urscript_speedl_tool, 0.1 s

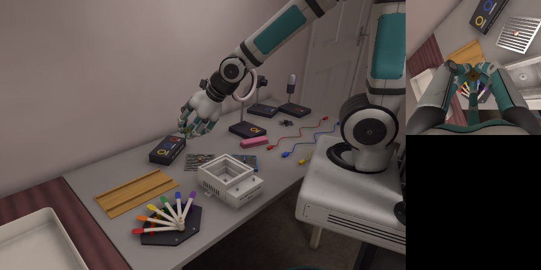R -46 403 812, -52 83 20, 60 52 -60, 21, tips 0 -18 147, 17 -5 147, 10 15 147, -12 16 147, -18 -5 146. Base. Camera 611, 0 46 89, 100 0 0

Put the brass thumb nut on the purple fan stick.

speedl(in_tool([-0.182, 0.076, 0.000, -0.50, -0.08, -0.51]), a=5)
rq_move(244)
set_thumb([0.000, 0.000, 0.000])
set_index([0.000, 0.000, 0.000])
set_middle([0.000, 0.000, 0.000])
set_ring([0.000, 0.000, 0.000])
set_little([0.000, 0.000, 0.000])
set_base([0.000, 0.000, 0.00])
